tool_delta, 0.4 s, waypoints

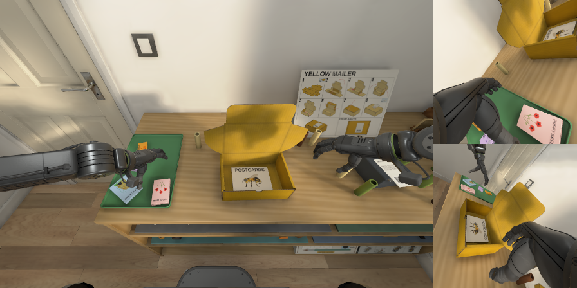R 322 389 269, -11 99 9, -76 -14 64, 55, tips 12 6 104, 17 73 105, 4 73 105, -10 74 102, -23 75 91. L -208 469 288, 1 100 -1, -44 0 -90, 81, tips 13 23 96, 18 -101 96, 4 -102 97, -10 -102 94, -24 -98 78. Base. Head 0 49. Camera 583, 0 75 66, 100 0 0

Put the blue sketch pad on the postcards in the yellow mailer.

R500500500500500500501t500500500i500500500m500500500r500500500l500501500 L397557522500499516500t500500500i500500501m500500501r500500500l499499499 B500500500 E500499
